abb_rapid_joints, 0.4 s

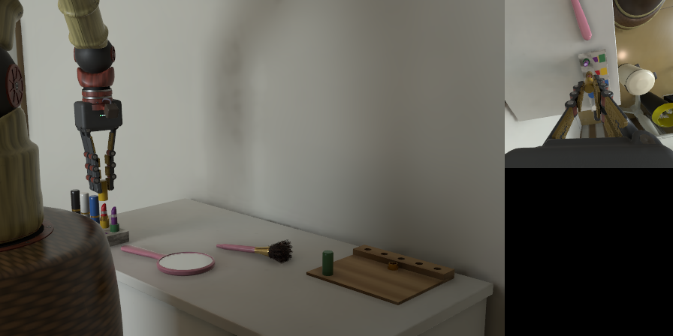R joints -45 27 31 78 -1 44 -36, 484 449 129, 1 0 -100, -99 15 -1, 19. Torso joints 248. Base. Camera -308 -874 477, 67 71 -21, 73 -69 -1
MoveAbsJ [-44.9,27.2,31.3,77.5,-0.5,43.6,-36.0], vmax, fine, tool0;
g_MoveTo 18.6;
Set_torso [247.9];
Set_base [0.0,0.0,0.0];

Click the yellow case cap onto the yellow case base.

MoveAbsJ [-44.9,28.4,31.9,77.1,-0.6,42.3,-36.0], vmax, fine, tool0;
g_MoveTo 0.0;
Set_base [-0.1,0.0,0.0];
